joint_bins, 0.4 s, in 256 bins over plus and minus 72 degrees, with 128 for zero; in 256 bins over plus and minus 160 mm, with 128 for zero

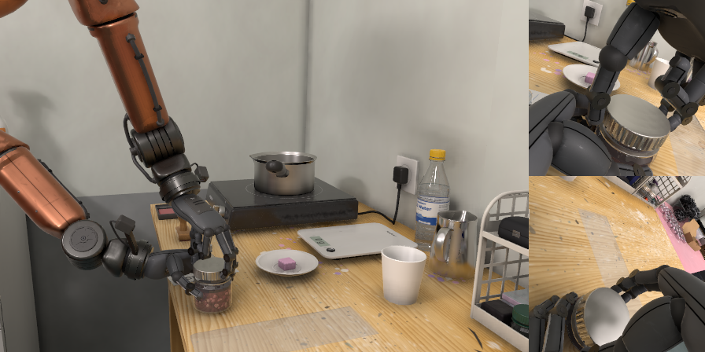R joints 19 43 -10 106 99 -48 -33, 405 -451 69, 1 0 -100, -22 -98 0, 61, tips 12 2 104, 21 76 105, 5 75 105, -8 36 47. L joints -29 110 31 54 -21 -30 37, 407 -452 33, -16 -91 -37, -99 17 -1, 53, tips 13 -6 104, 18 -72 105, 4 -73 105, -10 -72 102. Torso joints 107. Camera -155 -835 362, 87 45 -21, 46 -89 1

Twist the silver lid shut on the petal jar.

128 127 127 130 123 131 128 219 128 130 129 127 127 128 128 128 128 128 127 133 128 128 128 128 128 128 128 123 128 128 128 128 128 128 128 128 128 128 128 128 128
